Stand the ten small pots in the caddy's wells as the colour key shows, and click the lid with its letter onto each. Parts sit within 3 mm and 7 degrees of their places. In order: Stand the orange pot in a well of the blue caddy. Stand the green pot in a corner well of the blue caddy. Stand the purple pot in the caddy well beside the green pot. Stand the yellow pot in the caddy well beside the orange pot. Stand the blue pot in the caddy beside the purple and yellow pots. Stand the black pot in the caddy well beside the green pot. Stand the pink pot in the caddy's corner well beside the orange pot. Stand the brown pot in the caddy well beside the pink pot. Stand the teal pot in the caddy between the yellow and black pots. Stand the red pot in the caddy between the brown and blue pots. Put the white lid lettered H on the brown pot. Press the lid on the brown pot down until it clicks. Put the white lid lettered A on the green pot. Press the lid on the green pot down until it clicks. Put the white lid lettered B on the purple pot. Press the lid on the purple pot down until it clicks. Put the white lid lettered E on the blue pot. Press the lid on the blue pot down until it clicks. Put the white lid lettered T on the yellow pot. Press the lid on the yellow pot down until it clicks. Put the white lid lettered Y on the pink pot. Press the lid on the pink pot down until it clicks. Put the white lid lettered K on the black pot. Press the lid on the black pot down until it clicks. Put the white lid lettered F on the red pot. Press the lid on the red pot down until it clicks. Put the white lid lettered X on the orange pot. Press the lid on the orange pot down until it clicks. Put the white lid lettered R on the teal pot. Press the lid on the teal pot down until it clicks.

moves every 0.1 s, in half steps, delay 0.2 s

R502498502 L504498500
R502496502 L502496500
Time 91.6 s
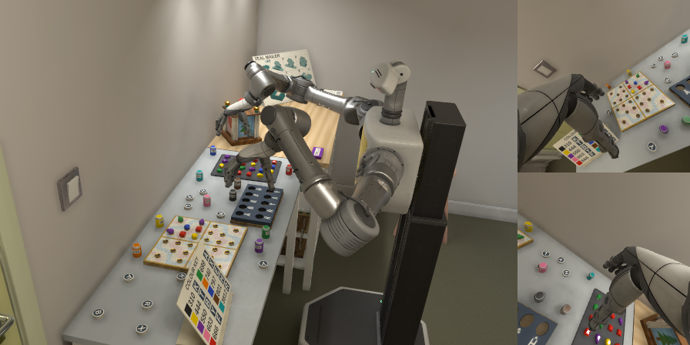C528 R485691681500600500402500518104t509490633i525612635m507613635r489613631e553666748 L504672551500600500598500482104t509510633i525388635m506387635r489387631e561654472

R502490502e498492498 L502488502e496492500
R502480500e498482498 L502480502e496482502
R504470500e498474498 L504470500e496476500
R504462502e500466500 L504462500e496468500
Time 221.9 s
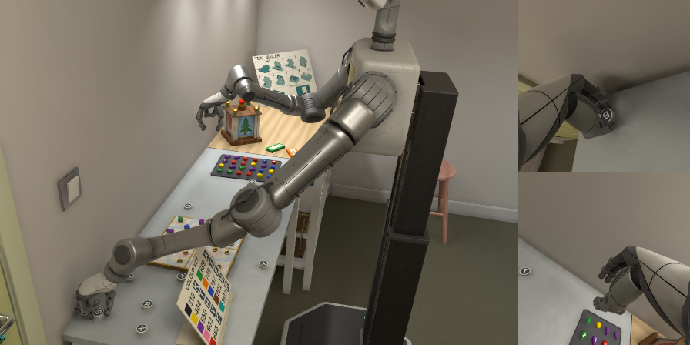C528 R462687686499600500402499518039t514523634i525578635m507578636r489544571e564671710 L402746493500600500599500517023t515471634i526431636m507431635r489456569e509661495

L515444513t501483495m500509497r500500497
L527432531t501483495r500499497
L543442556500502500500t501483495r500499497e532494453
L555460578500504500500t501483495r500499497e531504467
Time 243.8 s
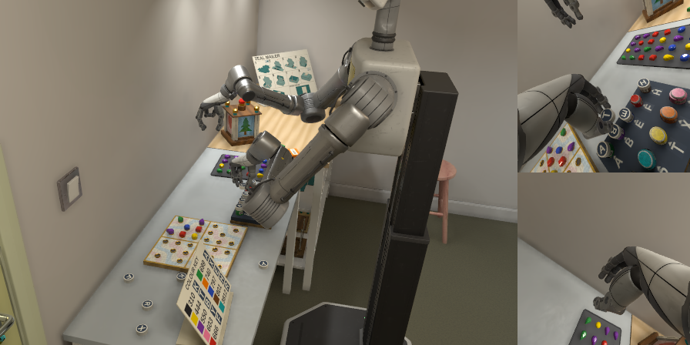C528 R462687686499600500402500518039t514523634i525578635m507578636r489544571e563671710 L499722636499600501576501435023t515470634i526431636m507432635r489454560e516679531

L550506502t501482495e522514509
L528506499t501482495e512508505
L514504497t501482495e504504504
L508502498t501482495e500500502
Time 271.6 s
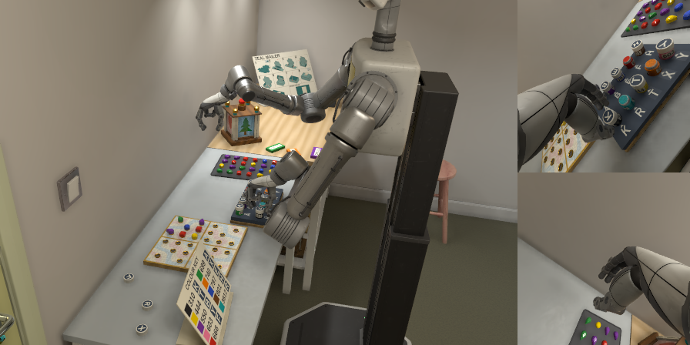C528 R462687686499600500402499518039t514523634i525578635m507578636r489544571e563672709 L512732615492599491586503449041t514479634i526421636m507421636r489455566e530686519

L476488511518500499500t500499500r500501502
L478500509516500499500
L484510507512500499500
L494516502e498498494
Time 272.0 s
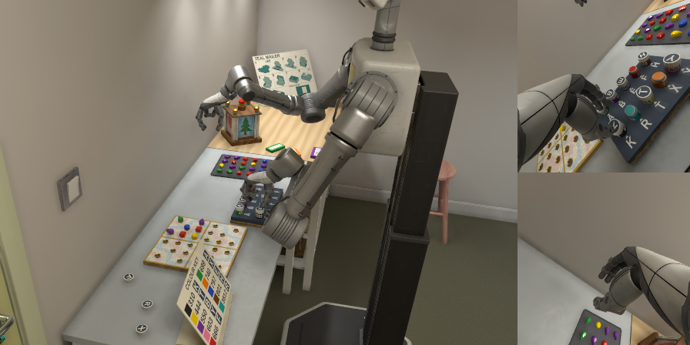C528 R462687686499600500402500518039t514523634i525578635m507578636r489544571e563672709 L508729618492600500586507450039t514477634i526421636m507422636r489456571e529685517

L500520498e500498496
L502524496e504500496
L502530494e506504496
hold
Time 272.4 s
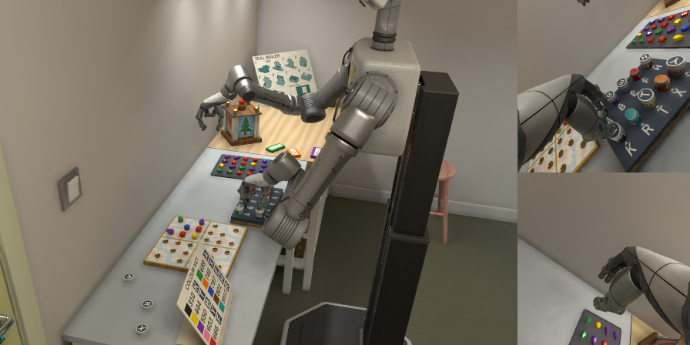C528 R462687686499600500402499518039t514523634i525578635m507578636r489544571e563671709 L506731619493600504586508450039t514476634i526421636m507422636r489457571e529685516

Lt499503502
hold
Lt499504502
L500524496
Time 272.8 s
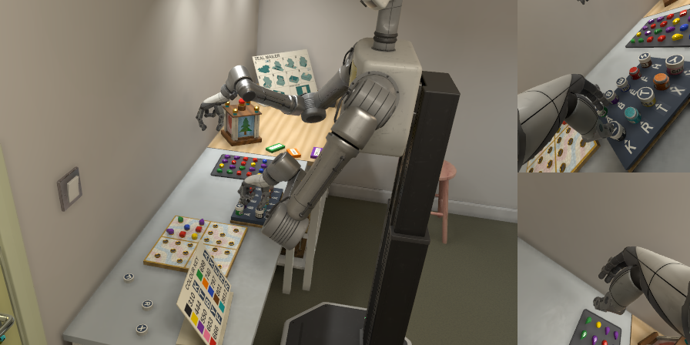C528 R462687686499600500402499518039t514523634i525578635m507578636r489544571e563671709 L507731619494600504586507449037t514475633i526421636m507422636r489457571e528685516

L502514496t499504502
L502498496
L502482496t499505502
L498464496t499504501
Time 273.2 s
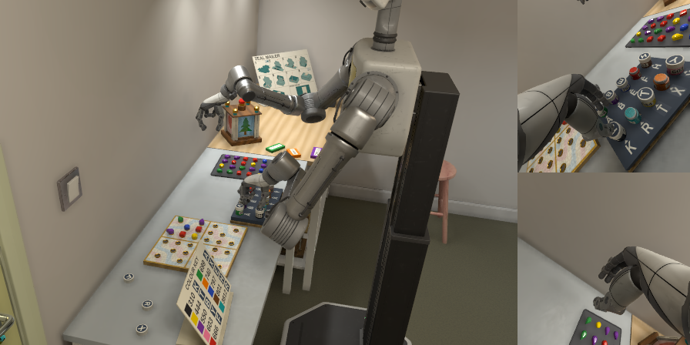C528 R462687686499600500402499518039t514523634i525578635m507578636r489544571e563672709 L507731619494600503586507449038t514475634i526421636m507422636r489457571e528685516

L485440489t500499500e476480491
L463434478t501497499e461468482
L432454463500500500500e456462466
L410480452500500498500t500499499e458456452
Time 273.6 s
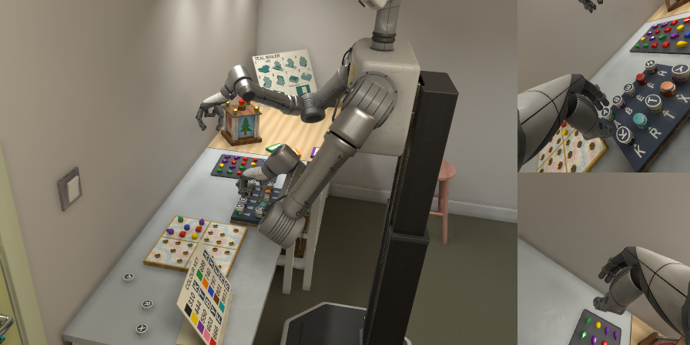C528 R462687686499600500402499518039t514523634i525578635m507578636r489544571e563672710 L504722618493600504586508450041t514479636i526421636m507422636r489457571e526683515

L402496448e462454450
L402502446500500498500e468454453
L402502446e470454457
L401502444498500500500e472454461
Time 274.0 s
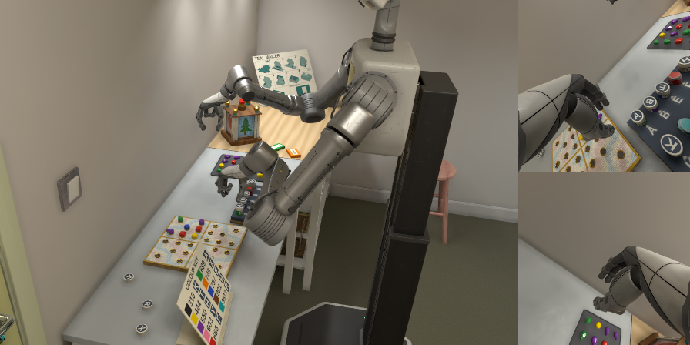C528 R461687686500600500402500518039t514523634i525578635m507578636r489544571e563672709 L484718608494600504586507450039t514477634i526421636m507422636r489457571e517674506

L403504440498500500500e476456465
L407504438500500498500e478456465
L411504432e482456465
L417504426500500498500
